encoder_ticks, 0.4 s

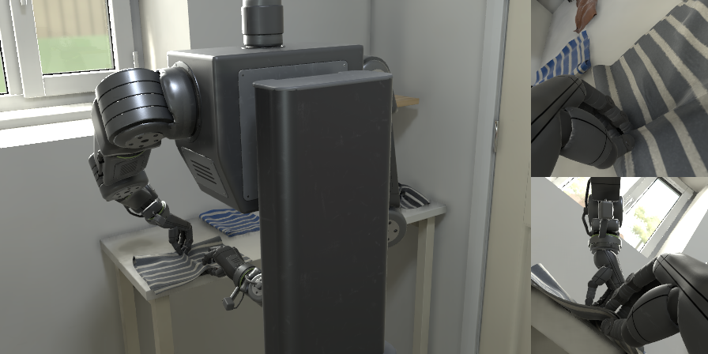R joints 2 21 -61 77 -111 -58 134, 429 -57 822, 87 16 -47, 46 8 88, 5, tips 13 29 105, 18 48 105, 3 47 105, -11 46 103, -24 48 92. L joints 58 -3 -84 26 108 -46 -73, 565 -46 813, 0 0 -100, -14 99 0, 0, tips 13 -36 102, 19 -47 105, 3 -46 104, -11 -43 103, -24 -45 92. Torso joints 825. Base. Camera -728 484 1420, 82 -50 -29, -53 -85 -3
2065,2287,1358,2927,783,1383,3569,5,13,29,105,18,48,105,3,47,105,-11,46,103,-24,48,92,2704,2017,1096,2346,3273,1523,1212,0,13,-36,102,19,-47,105,3,-46,104,-11,-43,103,-24,-45,92,825,0,0,2048

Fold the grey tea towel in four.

2066,2286,1356,2921,781,1380,3573,0,13,37,105,18,41,105,3,39,106,-11,38,103,-24,40,92,2702,2014,1097,2338,3274,1522,1206,0,15,-50,96,17,-37,101,3,-43,103,-11,-44,102,-23,-45,92,825,0,0,2048
